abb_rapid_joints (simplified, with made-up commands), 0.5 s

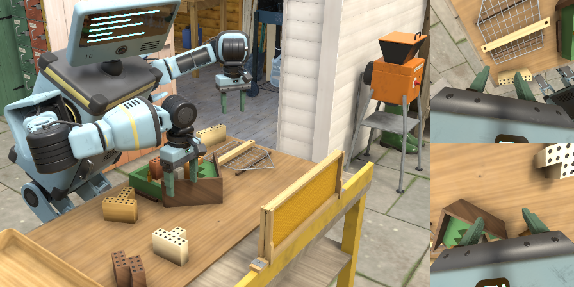R joints 138 45 -93 102 -77 96 68, 511 -224 115, 0 0 -100, -19 -98 0, 83. L joints 142 50 -87 112 109 -102 18, 451 232 161, 0 0 -100, -72 -69 0, 53. Torso joints 344. Base. Camera 1091 -1177 754, -41 81 -42, 90 45 -1
T_ROB_R: MoveAbsJ [138.0,44.8,-93.5,101.7,-76.6,95.7,68.1], v10, fine, tool0;
T_ROB_R: g_MoveTo 83.1;
T_ROB_L: MoveAbsJ [141.7,50.3,-87.5,112.2,109.1,-101.6,17.7], v10, fine, tool0;
T_ROB_L: g_MoveTo 53.4;
Set_torso [343.6];
Set_base [0.0,0.0,0.0];

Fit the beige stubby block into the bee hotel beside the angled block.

T_ROB_R: MoveAbsJ [137.8,51.7,-95.3,88.8,-79.9,97.8,47.6], v300, fine, tool0;
Set_base [-0.2,0.0,0.0];
